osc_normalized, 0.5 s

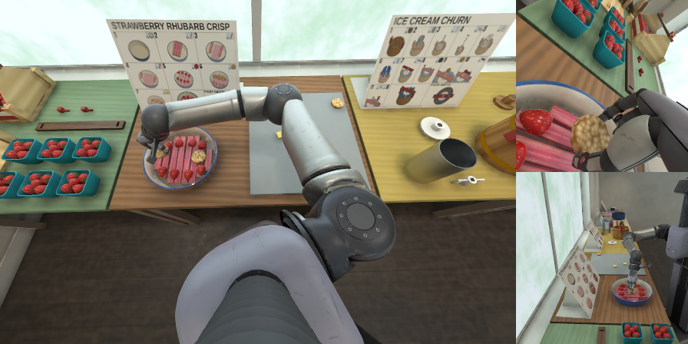R 510 144 80, 0 0 -100, 70 72 0, 30, tips 12 9 105, 13 65 105, 6 38 53, -8 36 47. Base. Head -26 67. Camera 104 -26 582, 35 -17 -92, -44 -90 0

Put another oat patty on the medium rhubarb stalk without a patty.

[-0.002, 0.004, -0.270, 0.035, -0.031, 0.017, 0.64, 0.000, 0.000, 0.000, 0.000, 0.000, 0.000, 0.000, 0.000, 0.000, 0.000, 0.000, 0.000, 0.000, 0.000, 0.000, 0.000, 0.000]
